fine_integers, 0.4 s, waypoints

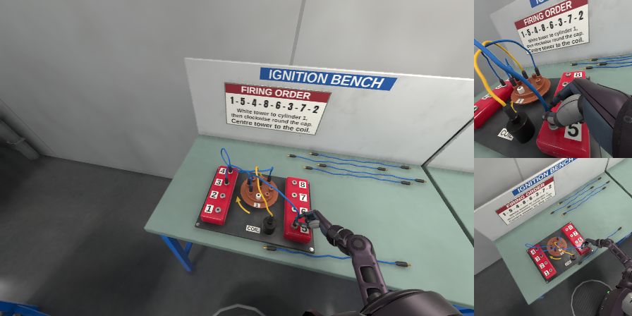R 374 -305 930, 36 73 -58, 89 -45 -1, 0, tips 15 29 105, 16 46 106, 6 37 57, -8 33 51, -18 33 46. Base. Camera 127 -20 1568, 68 -15 -71, -22 -98 0
37416,-30528,92971,-20722,-12682,-10617,0,1505,2911,10501,1622,4641,10599,561,3651,5726,-806,3348,5123,-1774,3335,4582,0,0,0

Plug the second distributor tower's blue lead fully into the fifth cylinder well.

37384,-30569,91455,-20612,-12342,-10388,55,1793,6314,8700,2072,1429,8537,562,3653,5380,-803,3446,4833,-1749,3350,4505,17,39,5
